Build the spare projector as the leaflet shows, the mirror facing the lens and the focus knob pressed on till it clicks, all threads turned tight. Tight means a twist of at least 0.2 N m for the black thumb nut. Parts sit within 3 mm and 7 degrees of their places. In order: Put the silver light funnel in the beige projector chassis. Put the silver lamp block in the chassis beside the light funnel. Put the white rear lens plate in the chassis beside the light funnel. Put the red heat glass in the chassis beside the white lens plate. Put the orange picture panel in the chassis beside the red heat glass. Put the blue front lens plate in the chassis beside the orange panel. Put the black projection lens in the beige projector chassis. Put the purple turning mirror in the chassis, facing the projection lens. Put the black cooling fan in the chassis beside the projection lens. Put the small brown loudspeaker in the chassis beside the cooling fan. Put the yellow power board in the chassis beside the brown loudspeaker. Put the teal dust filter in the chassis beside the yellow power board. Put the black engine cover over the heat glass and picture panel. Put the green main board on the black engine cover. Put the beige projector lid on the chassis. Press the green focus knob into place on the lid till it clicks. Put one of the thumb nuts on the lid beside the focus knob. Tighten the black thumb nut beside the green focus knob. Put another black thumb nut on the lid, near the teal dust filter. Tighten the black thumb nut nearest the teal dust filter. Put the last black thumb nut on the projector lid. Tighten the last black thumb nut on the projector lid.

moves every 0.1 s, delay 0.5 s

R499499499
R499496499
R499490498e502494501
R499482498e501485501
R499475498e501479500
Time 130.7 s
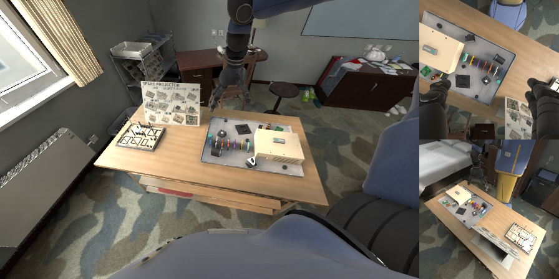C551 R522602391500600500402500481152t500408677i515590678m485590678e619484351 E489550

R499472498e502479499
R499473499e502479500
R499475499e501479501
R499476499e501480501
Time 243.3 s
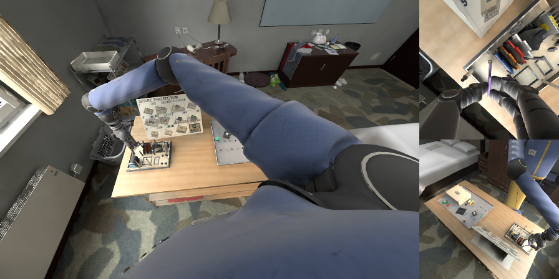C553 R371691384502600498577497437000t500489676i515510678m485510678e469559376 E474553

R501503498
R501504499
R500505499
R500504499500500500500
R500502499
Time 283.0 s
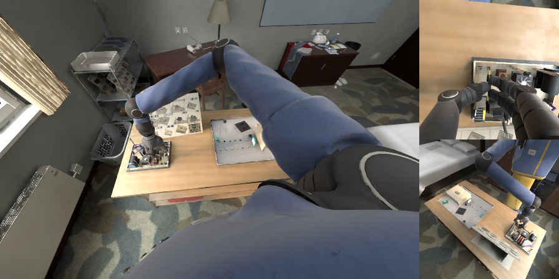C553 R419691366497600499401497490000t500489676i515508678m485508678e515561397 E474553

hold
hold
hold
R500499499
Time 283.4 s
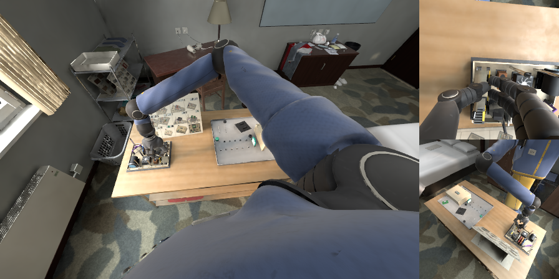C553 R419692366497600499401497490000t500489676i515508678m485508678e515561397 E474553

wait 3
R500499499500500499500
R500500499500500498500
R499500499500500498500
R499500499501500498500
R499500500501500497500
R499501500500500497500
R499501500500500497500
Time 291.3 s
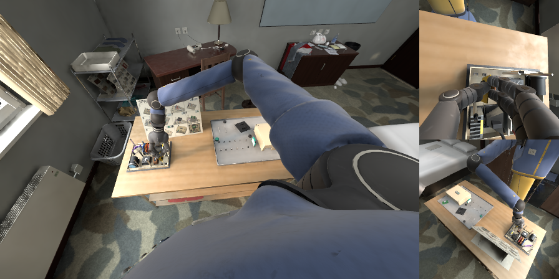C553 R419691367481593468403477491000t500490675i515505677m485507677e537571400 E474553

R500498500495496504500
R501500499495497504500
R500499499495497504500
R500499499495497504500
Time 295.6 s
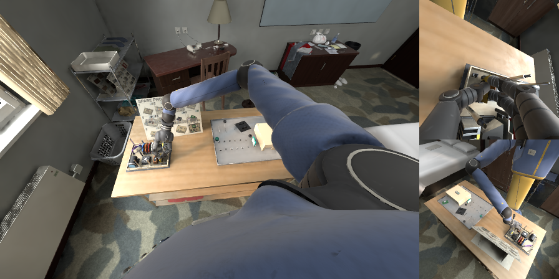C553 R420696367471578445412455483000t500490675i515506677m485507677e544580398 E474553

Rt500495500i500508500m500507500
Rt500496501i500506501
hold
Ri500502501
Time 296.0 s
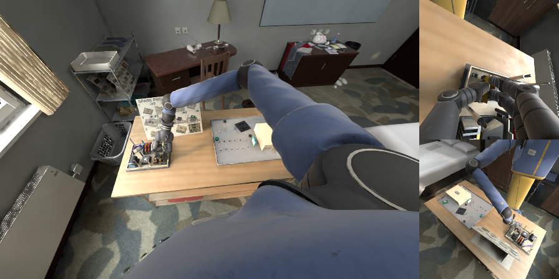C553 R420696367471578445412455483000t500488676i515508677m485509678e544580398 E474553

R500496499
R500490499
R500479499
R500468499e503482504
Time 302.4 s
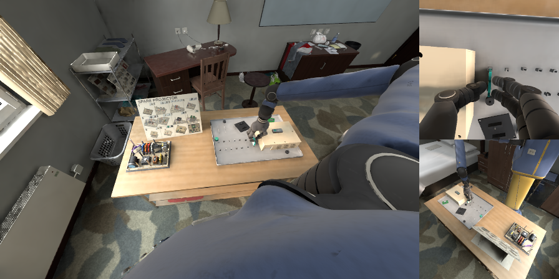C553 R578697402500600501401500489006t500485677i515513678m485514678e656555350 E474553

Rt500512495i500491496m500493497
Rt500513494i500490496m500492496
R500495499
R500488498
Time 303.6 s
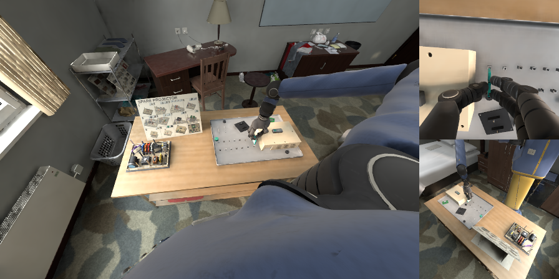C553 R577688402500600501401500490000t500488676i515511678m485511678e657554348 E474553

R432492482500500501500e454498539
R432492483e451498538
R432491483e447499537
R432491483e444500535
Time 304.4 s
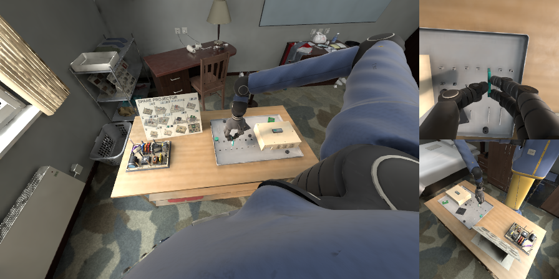C553 R533681392500600501401500490000t500488676i515511678m485511678e629550375 E474553

R432492483499500501500
R432492483500500502500
R432492483
R433492483
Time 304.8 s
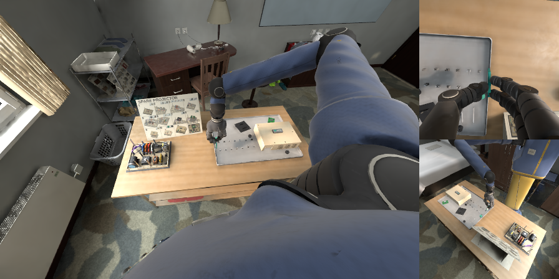C553 R501678385499600501401499490000t500488676i515511678m485511678e597551392 E474553

R432492483
R433492483500500501500
R434493483
R437496484
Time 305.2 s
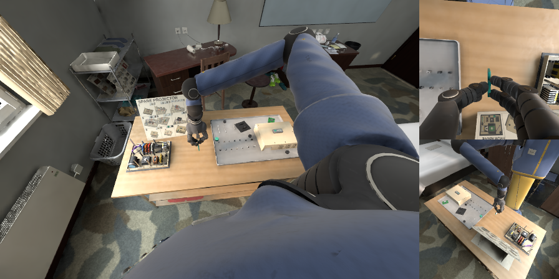C553 R477675379498600500401498490000t500488676i515511678m485511678e577552398 E474553

R447507487500500501500e443487495
R463523491
R480532495
R494535497
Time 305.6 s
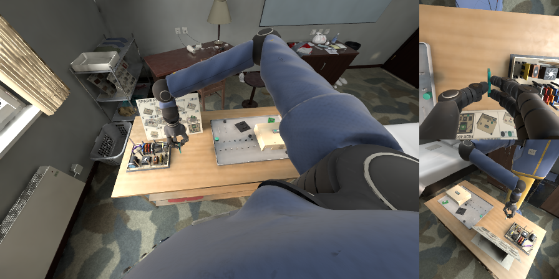C553 R446672372498600500401498490000t500488676i515511678m485511678e542555401 E474553

R500528499
R501518499e499513499
R500509498e501505500
hold
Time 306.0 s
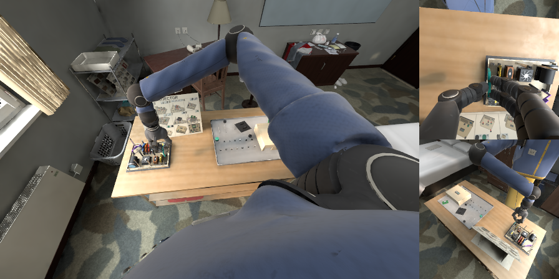C553 R427676368498600500401498490000t500488676i515511678m485511678e525552400 E474553

hold
Rt500510496m500491496
hold
hold
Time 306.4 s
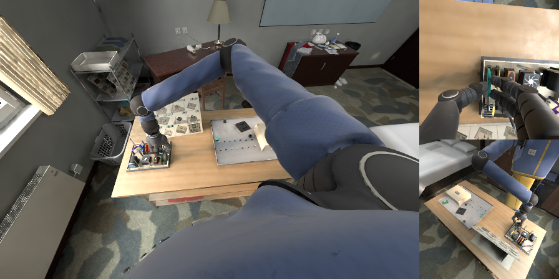C553 R426688368497600500401497490000t500488676i515511678m485511678e522560398 E474553

hold
hold
R500500499500502500500
R500502499501504501500
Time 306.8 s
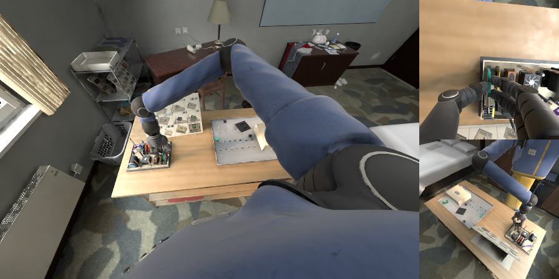C553 R426689368497600500401497490000t500488676i515511678m485511678e522560399 E474553

R500504499
R500505498500502501500
R500506498500501500500
R500505499
R500503499
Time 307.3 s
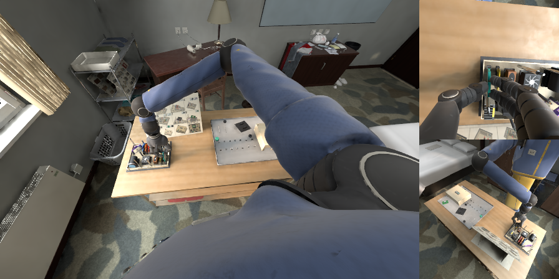C553 R426689368496600500400497491000t500488676i515511678m485511677e522561399 E474553

hold
hold
hold
hold
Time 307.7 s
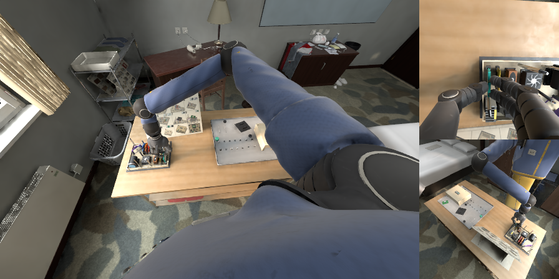C553 R426691368495600501400495494000t500488676i515511678m485511677e523563399 E474553

R499502499
R499505499
R499507498
R499505498
R500503499
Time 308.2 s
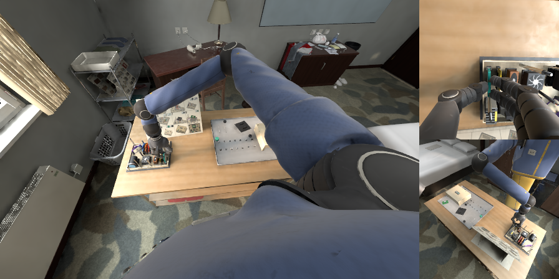C553 R426692368496600501400496494000t500488676i515511678m485511677e523564399 E474553

hold
hold
hold
hold
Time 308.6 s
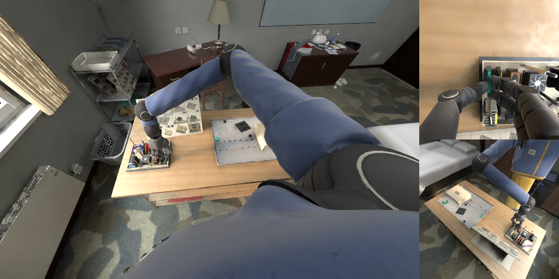C553 R426695368496600501400496494000t500488676i515511678m485511677e523565398 E474553

Rt500496499i500499500m500499500
Ri500499500m500499500
Rt500496499i500499500m500499500
Rt500496499i500500499m500500499
Rt500495499i500501500m500501500
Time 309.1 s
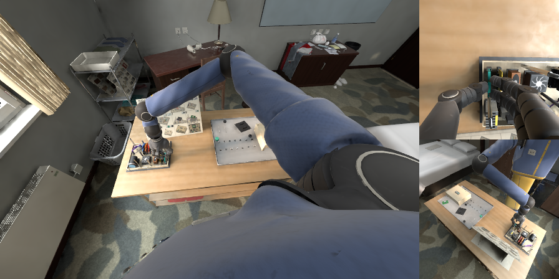C553 R426695368496600501400496494000t500488676i515511678m485511677e523566398 E474553

Rt500493500
Rt500494501i500500501
hold
Ri500499500
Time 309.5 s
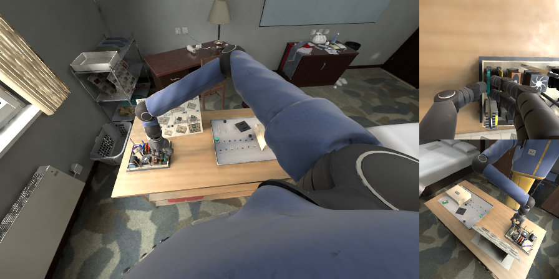C553 R426696368496600501400496494004t500484676i515510678m485511678e523566398 E474553

Rt500500501
hold
hold
R499493498
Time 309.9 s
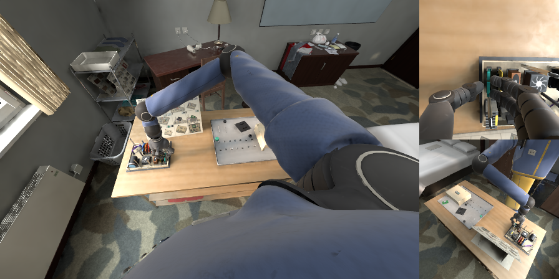C553 R426696368496600501400496494013t500476677i515511679m485512677e523566398 E474553

R499485498
R500472499e502481502
R502462500
R510459505500503500500
R522464510499505500500
R536479519499508500500
R547494525499511500500
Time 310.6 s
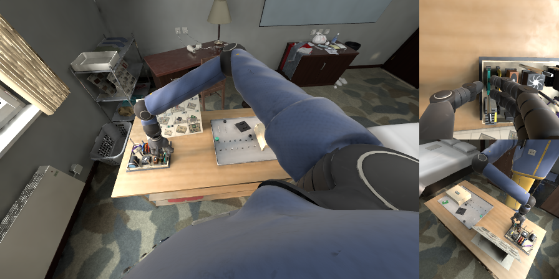C553 R426692367495600501400495494012t500476677i515510678m485512677e523564398 E474553

R554505528499513500500e560500503
R557506530499514500500e561500500
R557505530499513500500e562502497
R557505530499513500500e562505494
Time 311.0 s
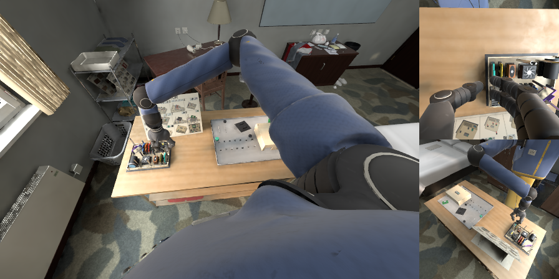C553 R434676372495600501400495501012t500476677i515510678m485512677e535553401 E474553

R557505530499514500500e563504491
R558505530499514500500e561503489
R558505530500513500500e559502486
R558506530500513500500e557503484
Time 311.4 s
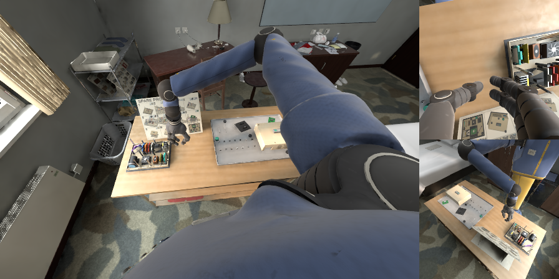C553 R454678383494600500402494518012t500476677i515510678m485512677e554553401 E474553

R556503531499514500500e552499483
R557506530499514500500
R557504530499513500500
R558505529499513500500e543504480
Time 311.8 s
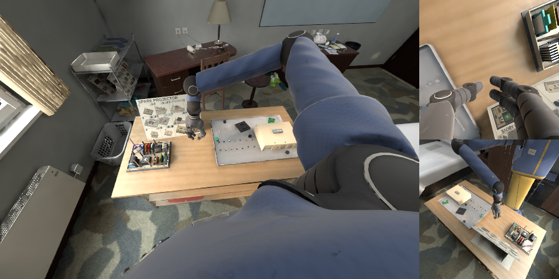C553 R481681397494600500408494539012t500476677i515510678m485512677e586554396 E474553

R557505530500514500500e539502480
R557504530500514500500e535501481
R557504530499513500500e532502481
R557505530499513500500e529503482
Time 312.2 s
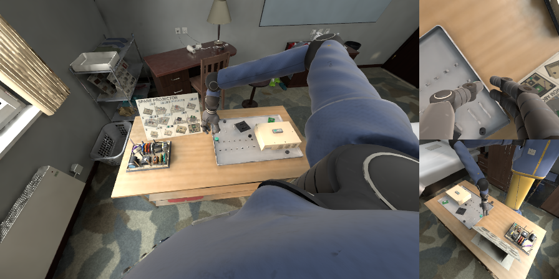C553 R505684410493600499417495556012t500476677i515510678m485512677e607555388 E474553

R557504530500514500500e526501483
R556505529500513500500
R550502527500512500500
R544504522500510499500
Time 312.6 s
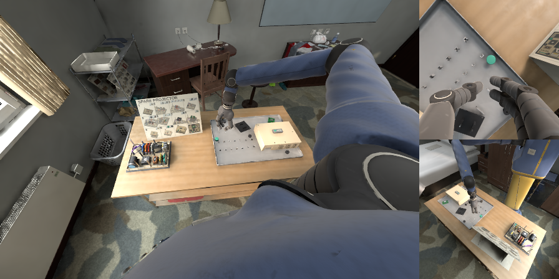C553 R529687423493600499430496571012t500476677i515510678m485512677e622556380 E474553

R535503517500509499500
R527501514500507500500
R518499510500504500500e502498498
R511499505500502500500e499498501
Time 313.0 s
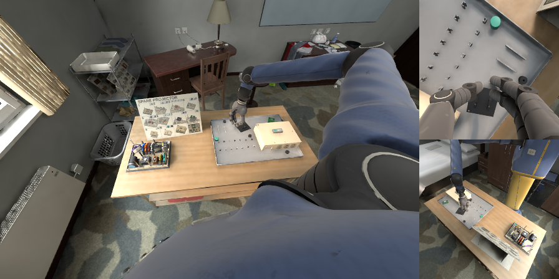C553 R549689434492600499442496582012t500476677i515510678m485512677e631556374 E474553

R504498502e498502502
R501499499501501499500e498503502
hold
hold
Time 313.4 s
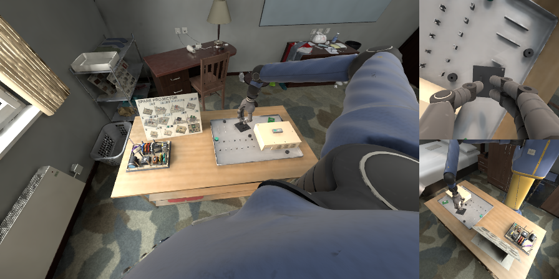C553 R564691442492600499453497588012t500476677i515510678m485512677e636556370 E474553

R500498499500500500500
hold
hold
hold
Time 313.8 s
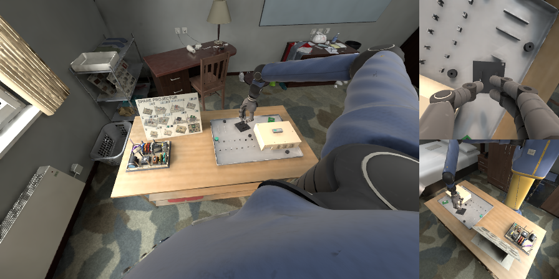C553 R565691443493600499454497589012t500476677i515510678m485512677e636556370 E474553

R499503498t500497500i500514500m500513501
R499510499500500501500t500489500i500522500m500522501
R500519499t500481500i500530500m500524501
R500524500501499501500t500475500i500526500m500527500
R500524499501499501500i500522500m500521500
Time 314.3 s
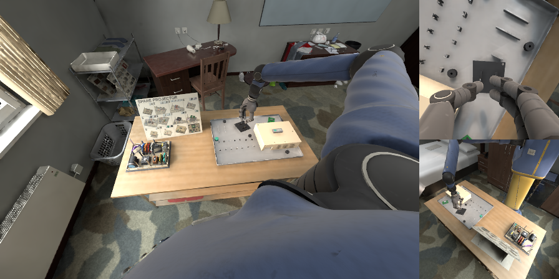C553 R565691443493600499454497589012t500476677i515510678m485512677e636556370 E474553

R500519499m500515499
R499513498
R499507499
R499503499
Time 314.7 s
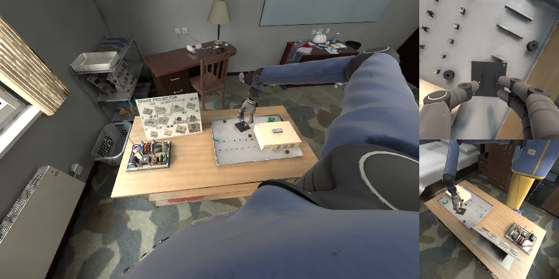C553 R565698443492600499453497588055t500459677i515537679m485536679e634559371 E474553

hold
R500499498
hold
Ri500500499
